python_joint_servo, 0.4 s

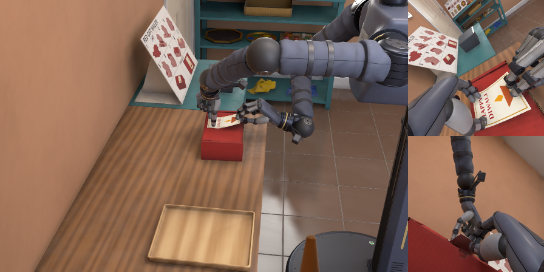R joints 41 24 -108 100 -70 -98 111, 472 -32 893, 94 5 -34, 34 1 94, 0, tips 15 42 124, 24 53 125, 7 53 124, -11 43 56, -22 42 51. L joints 96 13 -129 76 -38 25 130, 564 -27 885, 0 -1 -100, -20 98 -1, 37, tips 15 -20 124, 24 -73 125, 6 -72 125, -10 -40 66, -22 -39 60. Torso joints 728. Base. Camera 361 1552 1763, 13 -85 -51, -99 -15 0
right.servo_j([0.715, 0.416, -1.883, 1.742, -1.230, -1.713, 1.933])
right.gripper.move(0.000)
right.move_thumb(0.015, 0.042, 0.124)
right.move_index(0.024, 0.053, 0.125)
right.move_middle(0.007, 0.053, 0.124)
right.move_ring(-0.011, 0.043, 0.056)
right.move_little(-0.022, 0.042, 0.051)
left.servo_j([1.672, 0.222, -2.248, 1.320, -0.664, 0.429, 2.261])
left.gripper.move(0.037)
left.move_thumb(0.015, -0.020, 0.124)
left.move_index(0.024, -0.073, 0.125)
left.move_middle(0.006, -0.072, 0.125)
left.move_ring(-0.010, -0.040, 0.066)
left.move_little(-0.022, -0.039, 0.060)
torso.move(0.728)
base.move(0.000, 0.000, 0.000)

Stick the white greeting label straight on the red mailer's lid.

right.servo_j([0.713, 0.415, -1.884, 1.737, -1.231, -1.714, 1.937])
right.move_thumb(0.015, 0.053, 0.120)
right.move_index(0.022, 0.046, 0.122)
right.move_middle(0.006, 0.046, 0.121)
right.move_ring(-0.011, 0.044, 0.055)
right.move_little(-0.021, 0.041, 0.052)
left.servo_j([1.678, 0.224, -2.252, 1.334, -0.668, 0.422, 2.270])
left.gripper.move(0.036)
left.move_thumb(0.015, -0.021, 0.125)
left.move_middle(0.006, -0.073, 0.125)
left.move_ring(-0.010, -0.040, 0.067)
left.move_little(-0.021, -0.039, 0.059)
torso.move(0.729)
